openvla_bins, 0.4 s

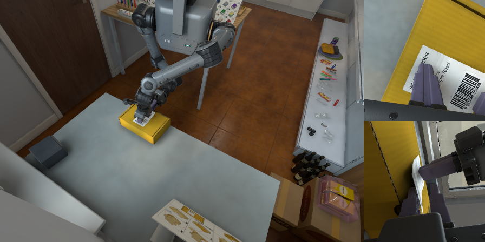R -190 -67 1099, -53 73 -43, -1 -51 -86, 20. L -234 -4 1056, -31 52 80, 30 -74 60, 0. Base. Camera 1705, 6 -61 -79

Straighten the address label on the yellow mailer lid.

134 120 134 128 128 128 55 128 128 128 128 128 128 0 128 128 128
